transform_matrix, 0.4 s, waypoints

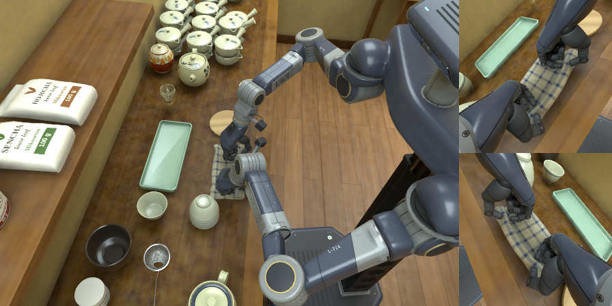R 391 -230 6, -32 6 -94, 90 35 -28, 9, tips 17 28 106, 18 60 108, 7 44 74, -10 41 65, -22 39 59. L 407 -102 5, -33 1 -94, -78 55 28, 8, tips 17 -29 106, 18 -60 108, 7 -44 73, -10 -41 65, -21 -39 59. Base. Camera 509 486 952, -7 -61 -79, -100 8 3
right matrix: -0.309 0.895 -0.321 0.391 0.936 0.346 0.062 -0.230 0.167 -0.282 -0.945 0.006; gripper: 0.009; thumb: 0.017 0.028 0.106; index: 0.018 0.060 0.108; middle: 0.007 0.044 0.074; ring: -0.010 0.041 0.065; little: -0.022 0.039 0.059
left matrix: -0.525 -0.785 -0.329 0.407 -0.834 0.552 0.013 -0.102 0.171 0.281 -0.944 0.005; gripper: 0.008; thumb: 0.017 -0.029 0.106; index: 0.018 -0.060 0.108; middle: 0.007 -0.044 0.073; ring: -0.010 -0.041 0.065; little: -0.021 -0.039 0.059
base: 0.000 0.000 0.000

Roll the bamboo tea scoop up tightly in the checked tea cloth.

right matrix: -0.327 0.945 -0.001 0.469 0.944 0.326 0.053 -0.262 0.050 0.017 -0.999 0.042; gripper: 0.014; thumb: 0.017 0.025 0.107; index: 0.017 0.068 0.108; middle: 0.006 0.044 0.075; ring: -0.010 0.041 0.066; little: -0.021 0.039 0.059
left matrix: -0.546 -0.838 0.001 0.486 -0.837 0.545 0.047 -0.123 -0.040 0.025 -0.999 0.042; gripper: 0.014; thumb: 0.017 -0.025 0.106; index: 0.017 -0.069 0.108; middle: 0.007 -0.043 0.074; little: -0.021 -0.040 0.059
